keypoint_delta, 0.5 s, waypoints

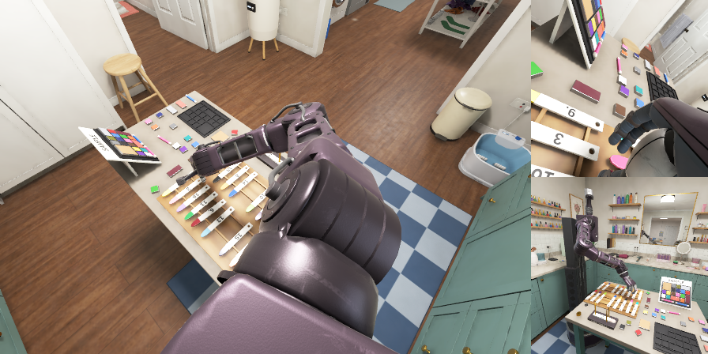R -212 647 443, -5 100 -1, -48 -2 88, 25, tips 12 20 105, 20 59 106, 6 58 106, -8 34 56, -18 32 50. Base. Head -64 56. Camera 706, 0 83 56, 100 0 0

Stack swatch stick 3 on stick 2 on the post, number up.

R445531471514500503485499492t500500500i500500500m500500500r500500500l501500500 B500500500 E500500
